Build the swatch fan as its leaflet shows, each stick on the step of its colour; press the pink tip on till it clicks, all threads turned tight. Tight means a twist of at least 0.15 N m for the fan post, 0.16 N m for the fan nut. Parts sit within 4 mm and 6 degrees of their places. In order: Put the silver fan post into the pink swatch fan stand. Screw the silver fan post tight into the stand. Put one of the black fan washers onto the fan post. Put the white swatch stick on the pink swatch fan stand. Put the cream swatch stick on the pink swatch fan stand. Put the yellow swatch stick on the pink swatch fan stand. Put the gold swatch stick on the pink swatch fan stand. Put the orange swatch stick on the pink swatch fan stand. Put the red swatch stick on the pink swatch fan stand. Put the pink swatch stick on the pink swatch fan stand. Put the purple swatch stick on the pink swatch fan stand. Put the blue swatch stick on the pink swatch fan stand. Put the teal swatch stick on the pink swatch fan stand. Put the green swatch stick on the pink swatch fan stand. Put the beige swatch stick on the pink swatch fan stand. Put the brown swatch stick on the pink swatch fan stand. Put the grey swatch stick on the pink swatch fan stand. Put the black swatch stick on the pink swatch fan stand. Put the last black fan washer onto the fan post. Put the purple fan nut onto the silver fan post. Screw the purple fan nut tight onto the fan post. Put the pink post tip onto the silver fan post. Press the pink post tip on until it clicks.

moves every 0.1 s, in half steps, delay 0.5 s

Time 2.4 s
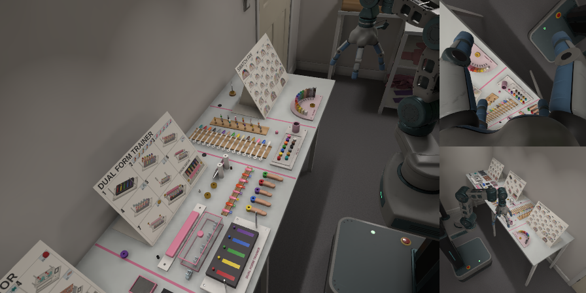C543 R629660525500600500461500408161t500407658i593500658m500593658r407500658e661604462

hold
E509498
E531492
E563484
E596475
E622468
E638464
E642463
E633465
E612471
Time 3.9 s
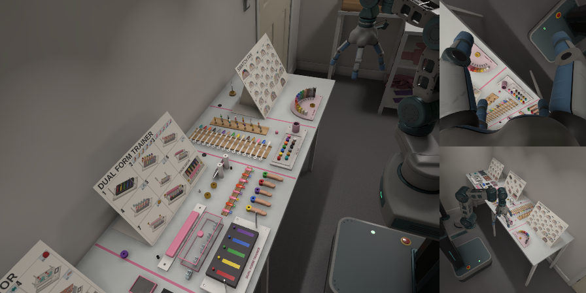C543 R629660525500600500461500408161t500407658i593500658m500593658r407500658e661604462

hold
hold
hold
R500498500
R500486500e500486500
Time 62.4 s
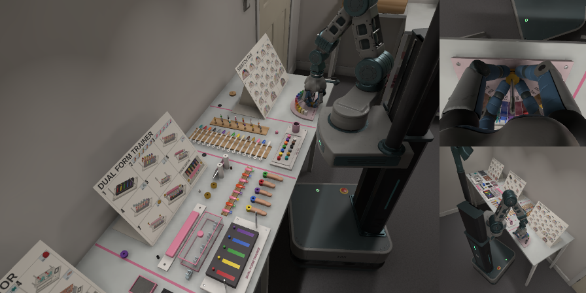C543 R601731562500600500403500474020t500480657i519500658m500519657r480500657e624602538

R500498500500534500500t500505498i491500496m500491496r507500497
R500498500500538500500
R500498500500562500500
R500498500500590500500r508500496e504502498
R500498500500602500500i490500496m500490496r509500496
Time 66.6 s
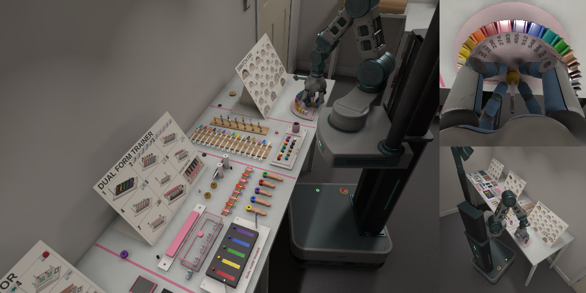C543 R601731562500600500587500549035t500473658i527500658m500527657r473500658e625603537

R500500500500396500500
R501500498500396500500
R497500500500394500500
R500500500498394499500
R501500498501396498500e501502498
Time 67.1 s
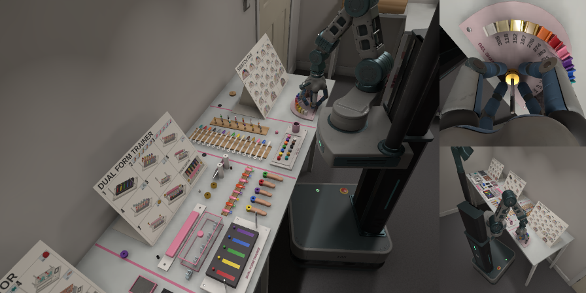C543 R601731562500600500508500600035t500473658i527500658m500527657r473500658e625602537

R500500500501396498500
R500498500500394500500
R499500502500394500500
R500500500500396500500
R501500498500396500500e503502500
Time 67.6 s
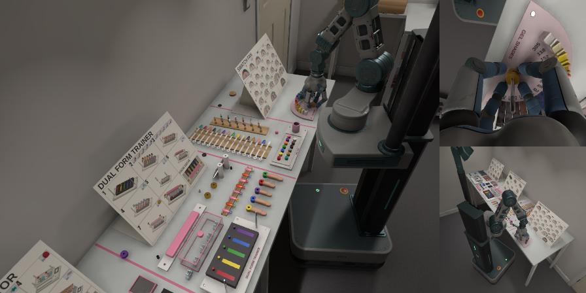C543 R601731562500600500422500563035t500473658i527500658m500527657r473500658e625602537

R500500500500396500500
R500500500501396498500e502502497
R498500499501394498500
R500500500500394500500
R500500500500396500500
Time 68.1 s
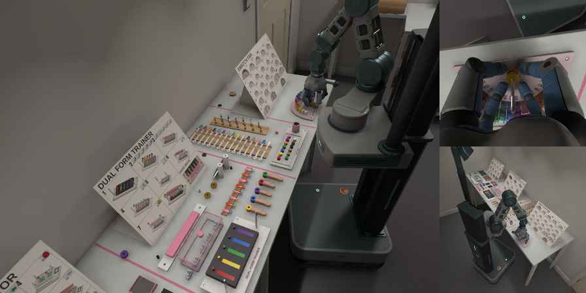C543 R601731562500600500404500471035t500473658i527500658m500527657r473500658e625602537

R500500500500396500500
R500498500500406500500e504502498
R500500500500424500500
R500500500500450500500
R500500500500478500500
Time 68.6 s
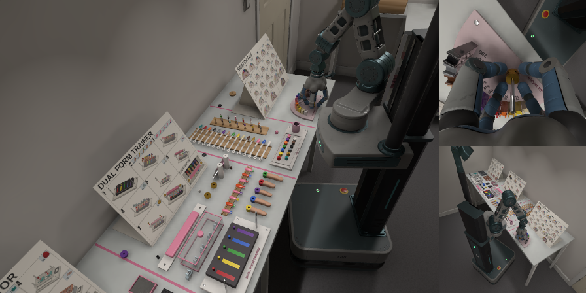C543 R601731562500600500470500405035t500473658i527500658m500527657r473500658e625603537

hold
R500500500
hold
hold
Rt500506500i494500500m500495500r506500500
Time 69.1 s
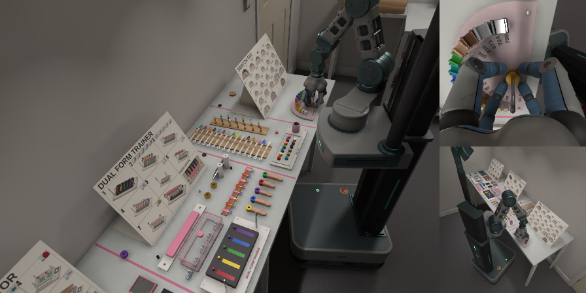C543 R601731562500600500536500407035t500473658i527500658m500527657r473500658e625603537

hold
Rt500506500i494500500m500495500r506500500
Rt500506500i494500500m500495500r506500500
Rt500506500i494500500m500495500r506500500
Rt500501499i499500499m500495500r501500499
Rt500504498i494500497m500495498r506500497
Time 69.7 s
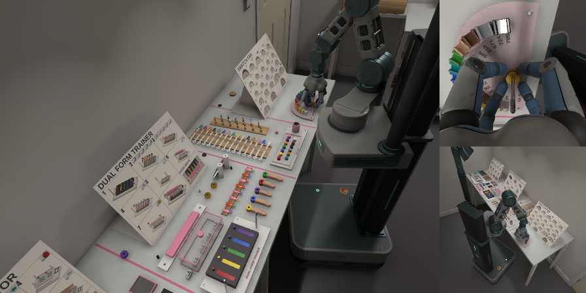C543 R601731562500600500536500407033t500474658i526500658m500526657r474500658e625603537

Rt500507496i489500494m500491495r510500494
Rt500510495i486500493m500488493r514500493
hold
R501500498500502500500
R501500498500522500500
R501500498500548500500
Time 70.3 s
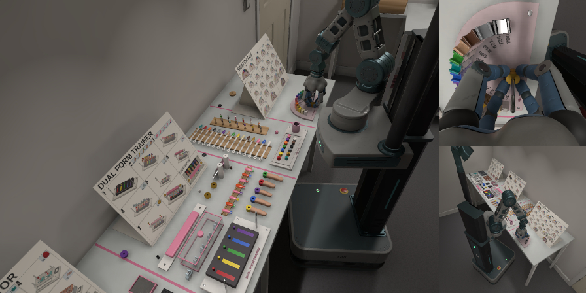C543 R601731562500600500536500407021t500481658i520500658m500520658r480500658e625603537

R501500498500576500500
R501498498500594500500
R500498500500604500500
R500500500500606500500
R500500500500604500500e505502496
R500498500500604500500
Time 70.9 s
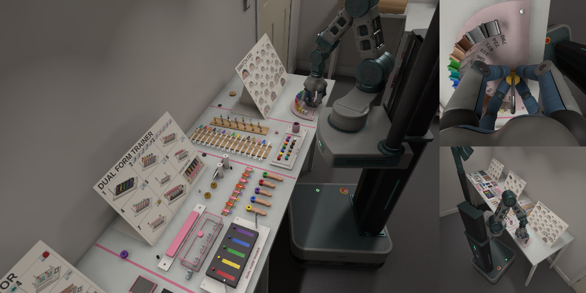C543 R601731562500600500520500402020t500481657i520500657m500520657r481500657e625603537

R500498497500606500500
R498500499500606500500
R498498499500604500500e503500500
R500498500499604502500
R500498500499606502500
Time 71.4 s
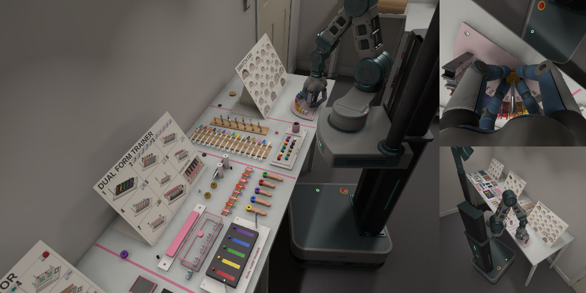C543 R601731562500600500434500425020t500481657i520500657m500520657r481500657e625602537

R498498499500606500500
R498498499500604500500
R500498500500604500500
R500498500500606500500
R500498500500606500500
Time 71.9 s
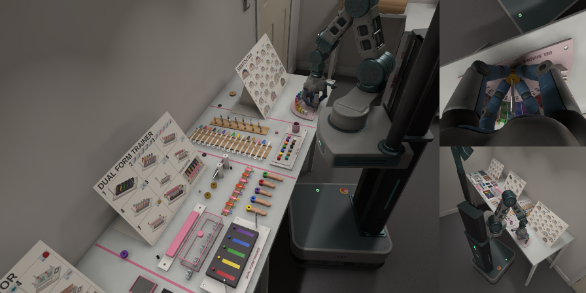C543 R601731562500600500402500522020t500481657i520500657m500520657r481500657e625602537

R500498500502604501500e511506491
R500498500502604501500
R500498500500606500500
R499498502500606500500
R500498500500604500500
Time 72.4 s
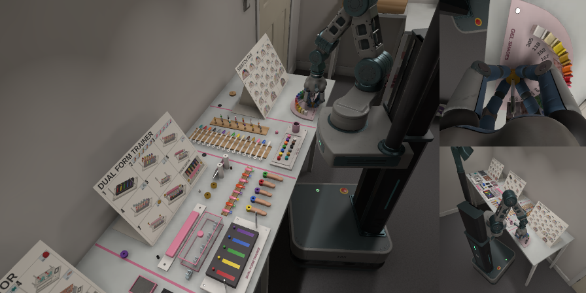C543 R601731562501600500463500593020t500481657i520500657m500520657r481500657e624602538

R500498500502604501500e507502497
R500498500500606500500
R500498500500606500500
R500498500500604500500
R502498501502602501500
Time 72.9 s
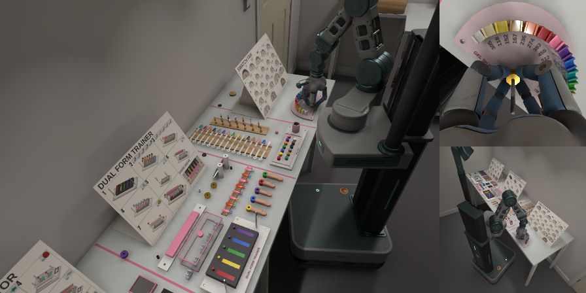C543 R601731562500600500556500583020t500481657i520500657m500520657r481500657e624602537

R500498500502586501500
R500498500500564500500
R500498500500536500500
Re510504492
hold
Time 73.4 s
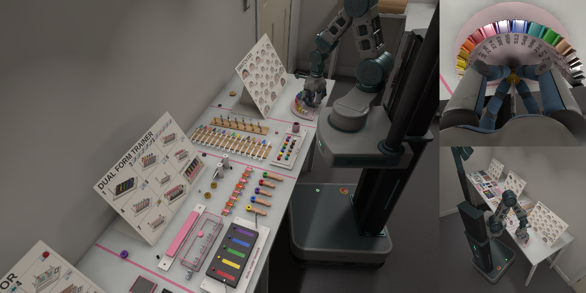C543 R601731562500600500599500510020t500481657i520500657m500520657r481500657e625602537

hold
hold
hold
hold
hold
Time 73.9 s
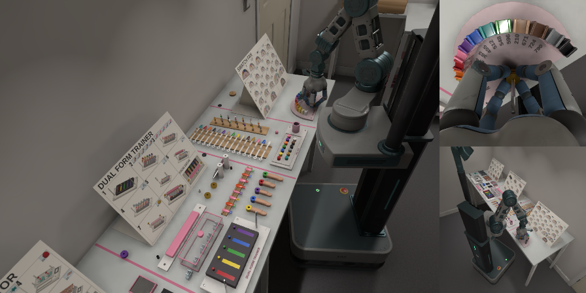C543 R601731562500600500592500462020t500481657i520500657m500520657r481500657e625603537

R501496498
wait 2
Rt500504498i493500497m500494497r506500497
Rt500501500i499500500m500501500r499500500
Rt500498500i502500500m500502500r498500500
Rt500496500i504500500m500504500r496500500
Rt500493499i506500499m500506499r494500499
Rm500504500r495500500
hold
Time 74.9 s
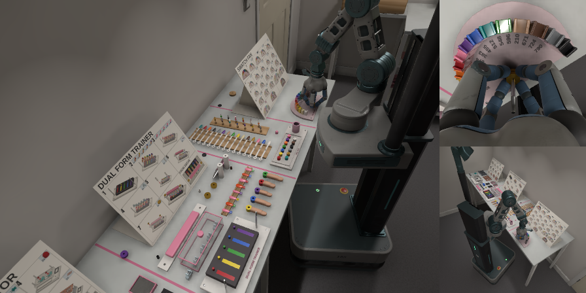C543 R601731562500600500593500462021t500481657i520500658m500520657r480500657e625603537

Rt500499500i501500500
R499500502500488500500
R499500502500464500500
R500500500500438500500
R500500500500414500500
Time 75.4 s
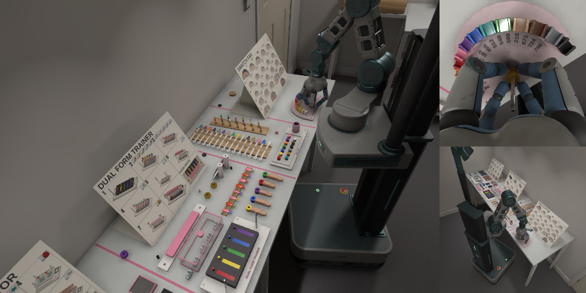C543 R601731562500600500593500462034t500473657i526500657m500526657r474500657e626603536

R500500500500400500500
R500500500500396500500
R500500500500396500500
R500498500501396498500e504502498
R500498500501394498500
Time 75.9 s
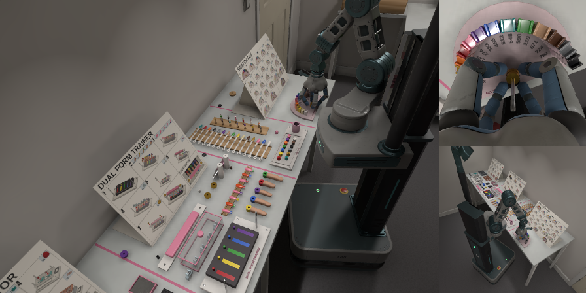C543 R601731562500600500600500495035t500473657i527500657m500526657r474500657e626603537

R501500498500394500500
R500502500498396499500
R499500502498396499500
R500498500500396500500e504502498
R500500500500396500500
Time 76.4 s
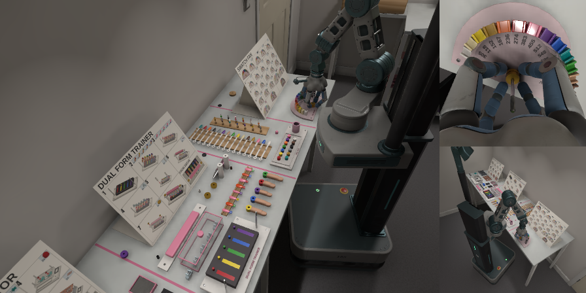C543 R601730562500600501553499585035t500473657i527500657m500526657r474500657e626602536

R500500500500394500500
R500500500500394500500
R500500500500396500500
R500500500500396500500
R500500500501394498500e501502498
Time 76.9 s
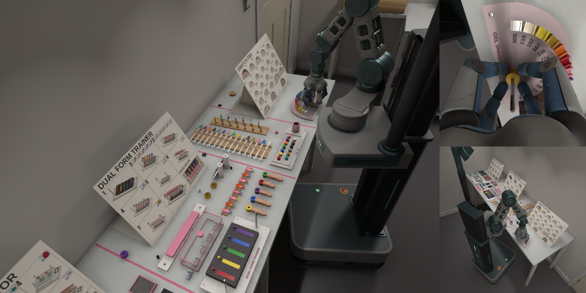C543 R601731562500600500470500595035t500473657i527500657m500526657r474500657e625602537

R500500500501394498500
R501500498500396500500
R498500499500396500500
R500500500500396500500
R500500500500396500500
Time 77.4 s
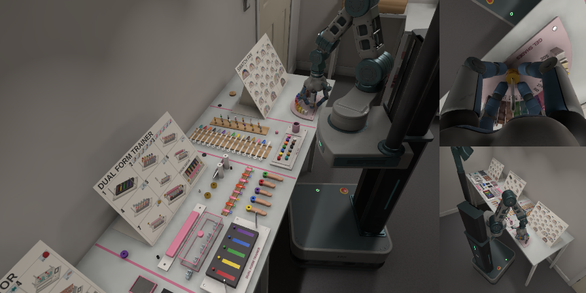C543 R601731562500600500402500519035t500473657i527500657m500526657r474500657e625602537

R500500500500396500500
R500500500501394498500
R500498500501394498500e507504493
R500498500500396500500
R501500498500406500500
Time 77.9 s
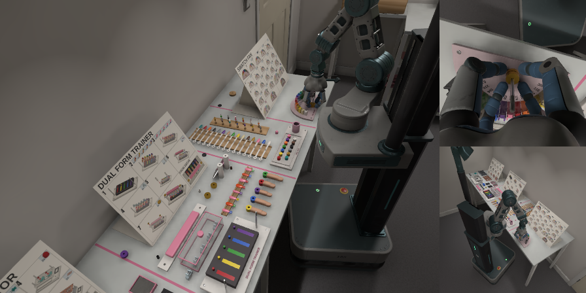C543 R601731562500600500422500437035t500473657i527500657m500526657r474500657e625602537

R499502502500424500500
R499500502500450500500
R501498498500478500500
hold
hold
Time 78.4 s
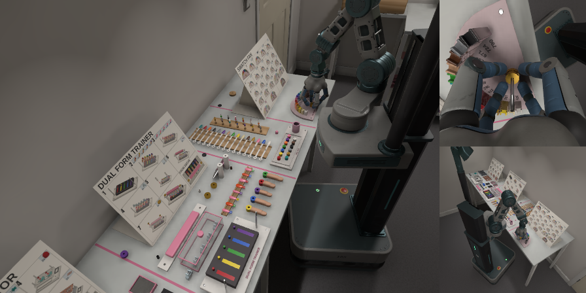C543 R601731562500600500507500400035t500473657i527500657m500526657r474500657e626603537

hold
hold
hold
R499502502
hold
hold
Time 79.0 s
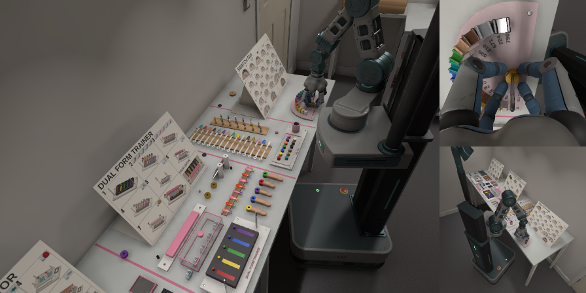C543 R601731562500600500537500407035t500473657i527500657m500526657r474500657e625602537

hold
R501500498t500504500i495500500m500496500r505500500
R501502498
Rt500504500i495500500m500496500r505500500
R500500500500504500500t500504500i495500500m500496500r505500500
R500500500500524500500t500504500i495500500m500496500r505500500
R500500500500548500500t500504500i495500500m500496500r503500500e504502498
R501500498500574500500t500499500i500500499m500498500r500500499
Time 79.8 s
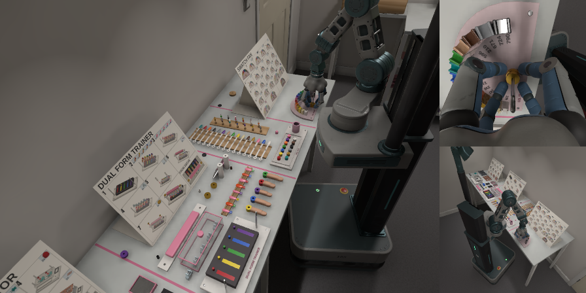C543 R601731562500600500537500407033t500474657i526500657m500526657r474500658e625602537

R501500498500594500500t500502499i494500497m500496498r506500497
R500502500500602500500t500506497i490500495m500492496r512500495
R499500502500604500500t500509496i488500494m500489494r515500493
R500500500500606500500
R500500500500606500500m500490495e503500500
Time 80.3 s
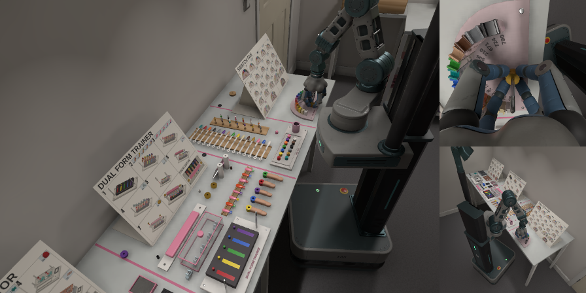C543 R601731562500600500513500401022t500479658i520500658m500521658r480500658e625603537

R502498501500606500500
R503500500500606500500
R502500501500604500500
R503498500500604500500e507500497
R501498498499606502500
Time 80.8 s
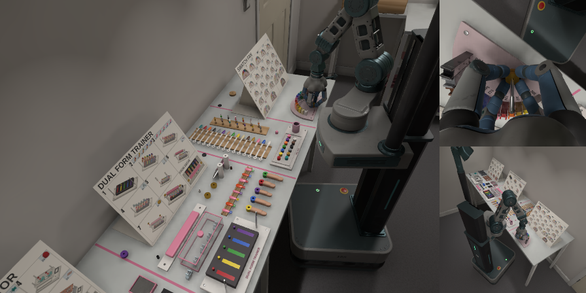C543 R601731562500600500427500432020t500480657i519500657m500519657r480500658e625602537

R501498498499600502500
R501500498500576500500
R501498498500550500500
R501498498500538500500
R501500498498534499500e504502498
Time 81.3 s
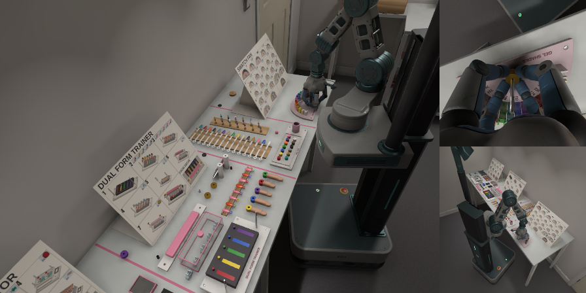C543 R601731562500600500401500512020t500480657i519500657m500519657r480500658e625602537

R501498498498534499500
R501498498500534500500
R501500498500534500500
R501498498500534500500
R501498498500534500500
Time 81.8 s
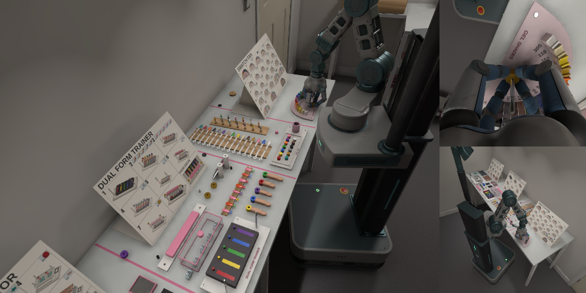C543 R601731562500600501430500572020t500480657i519500657m500519657r481500658e625603537

R501498498500534500500
R501498498500534500500
R501498498499540502500
R501498498499564502500
R501498498500584500500e505500496
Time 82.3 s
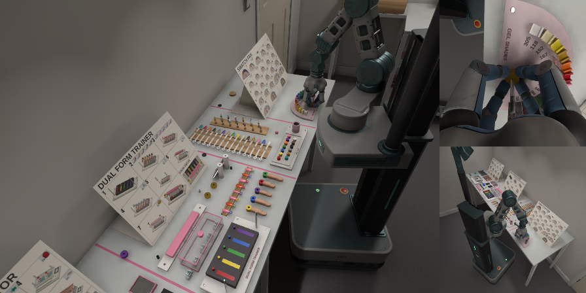C543 R601731562500600500453500588020t500480657i519500657m500519657r481500658e625603537

R501498498500574500500
R501498498500550500500
R501498498500538500500
R501498498500534500500
R501498498500534500500
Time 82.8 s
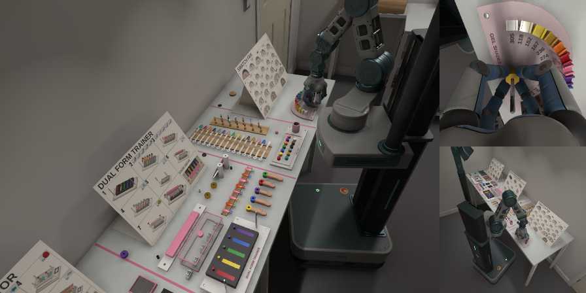C543 R601731562500600500493500600020t500480657i519500657m500519657r481500658e625602538

R500498497500538500500
R500498497500562500500i489499495m499490495r513499494e505500496
R501498498500590500500i489499495m499490495r514499494
R501498498500602500500i489499495m499490495r514499493
R500498497500604500500i489499495m499490495r513499494
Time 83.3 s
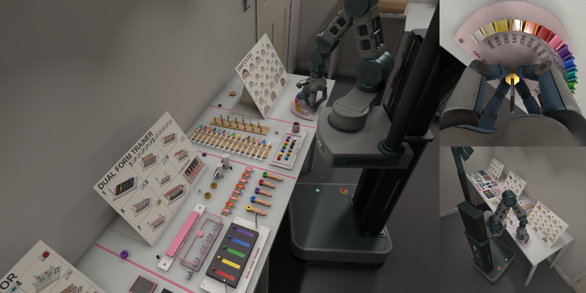C543 R601731562500600500541500591020t500480657i519500657m500519657r481500657e625603537

R500498497500606500500i488499495m499490496r513499494e505500496
R500498500500604500500i488499495m499490495r513499494
R500500500500586500500i487499494m499490495r512499494
R500500500502564501500i487499494m499490495r512499494
R502500501502536501500i486499494r512499495
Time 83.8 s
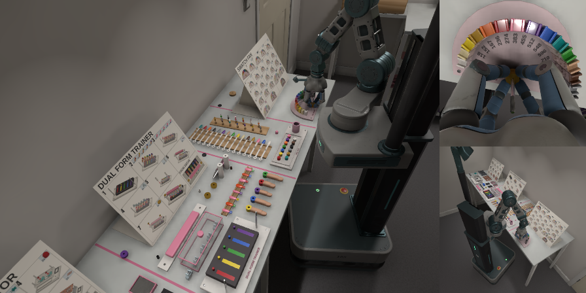C543 R601731562500600500588500547020t500480657i520500657m500519657r481500658e625603537

R500500500500514500500i487499494r512499495
Ri487499494r512499494
Ri487498494r512498494
Rt500505498i490499496m500493497r509499496
Rt500502499i497500499m500498499r503500499
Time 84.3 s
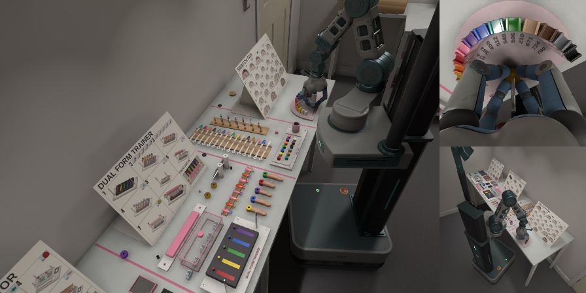C543 R601731562500600500594500465020t500480657i520500658m500519657r482500657e625603537

Rt500499500i501500500m500501500r499500500
Rt500497500i503500500m500503500r497500500
Rt500495500i505500500m500505500r495500500
Rt500494500i506500499m500506500r492500499
Rt500496500i504500499
Rr496500500
R500500500500496500500r499500500
R500500500500478500500i499500500
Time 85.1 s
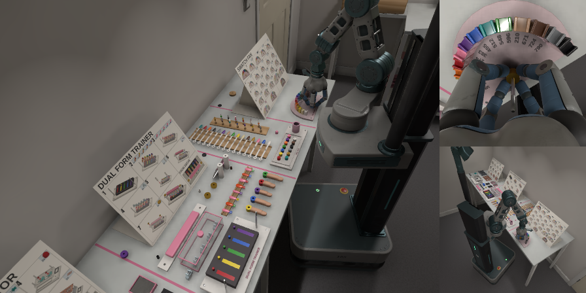C543 R601731562500600500593500463024t500478657i522500658m500521657r480500658e625603537

R500500500500454500500
R500498500500428500500
R500500500500410500500
R500500500500402500500
R500500500500400500500
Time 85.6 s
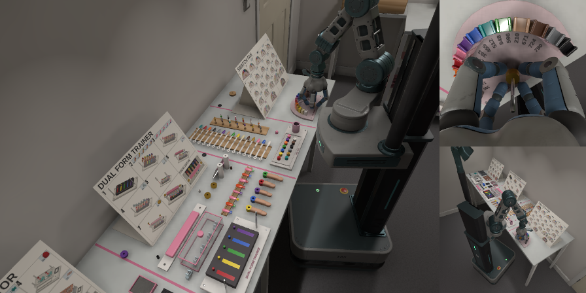C543 R601731562500600500593500463035t500473657i527500657m500526657r473500657e625603537

R500500500500400500500
R500500500500400500500
R499500502500400500500
R500500500500400500500
R500500500500400500500
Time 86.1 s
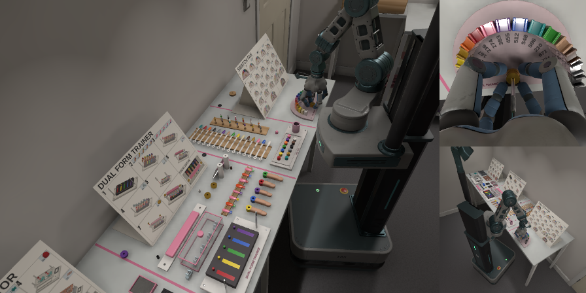C543 R601731562500600500592500538035t500473657i526500657m500527657r473500657e625602537

R500500500500402500500
R500500500500418500500
R500500500501440498500e507506493
R500500500501466498500
R501498498500488500500
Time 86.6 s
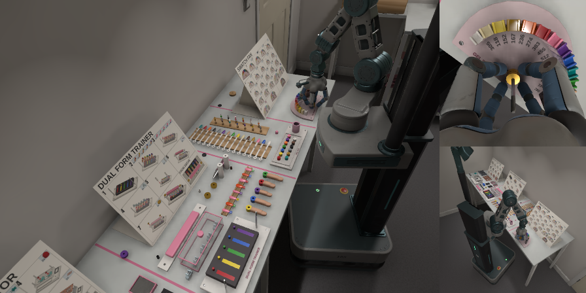C543 R601731562500600500525500597035t500473657i526500657m500527657r473500657e624602538

hold
hold
R500500500t500504500i496500500m500496500r505500500
hold
Ri495500500
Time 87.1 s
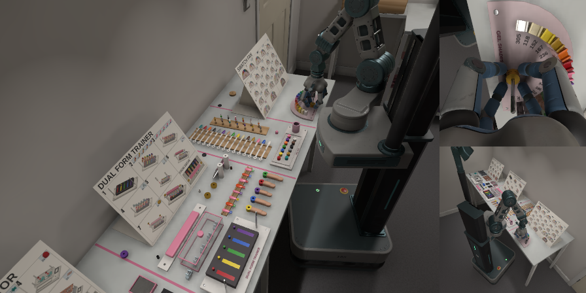C543 R601731562500600501470499595035t500473657i526500657m500527657r473500657e625603537

Rt500504500i495500500m500496500r505500500
Rt500504500i495500500r505500500
Ri495500500m500496500
Rt500504501i501500500m500501501r499500500
Rt500502499i495500498m500497499r505500498
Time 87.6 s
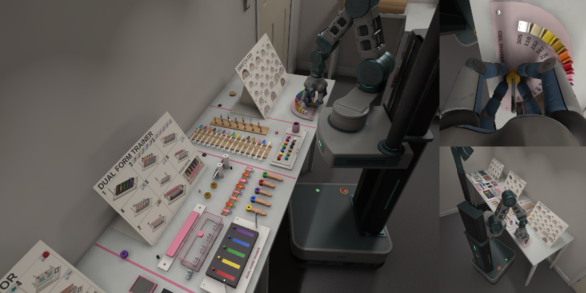C543 R601731562500600500469500595030t500476657i524500657m500524657r476500657e625603537

Rt500506497i488500494m500489495r512500494
Rt500509494i481500490m500482491r519500491
Rt500510495i481500490m500482491r518500491
R500500500500504500500m500483491
R500500500500510500500
R500498500500512500500
R500498500500512500500
